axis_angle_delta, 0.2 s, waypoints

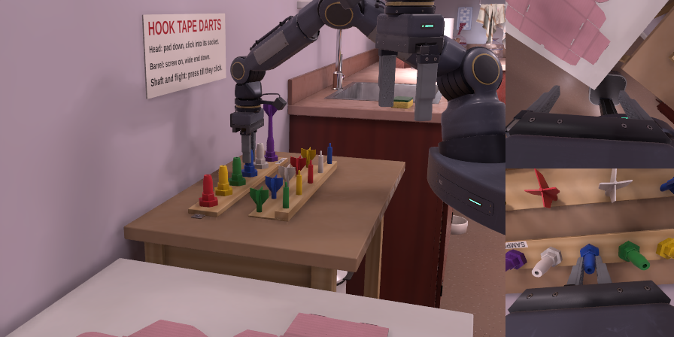R 525 -433 900, 0 0 -100, 50 87 0, 21. L 431 270 1140, 0 0 -100, 0 -100 0, 110. Camera 780 1034 1266, -17 -95 -26, -98 18 0

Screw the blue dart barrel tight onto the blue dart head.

right position: 0.0 0.0 -0.1; rotation: 0.00 0.01 -1.00 10.5; gripper: 3.6
left position: 0.0 0.0 0.0
